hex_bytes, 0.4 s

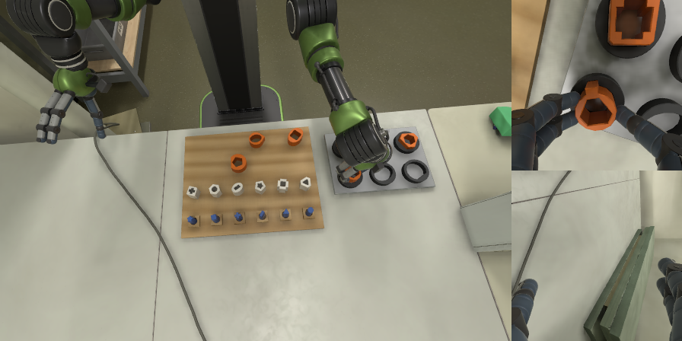R -436 487 282, -15 53 -84, -10 -85 -52, 126, tips 0 -75 146, 12 74 147, -12 74 147. L 240 686 249, -4 100 -1, 94 4 33, 35, tips 0 27 145, 12 -26 146, -12 -25 146. Base. Camera 742, -5 93 35, 100 6 0

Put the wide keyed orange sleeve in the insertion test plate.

8008008008008008000008008008008008008008008008007F4801840800800800D6B800800800800800800800800800800800800
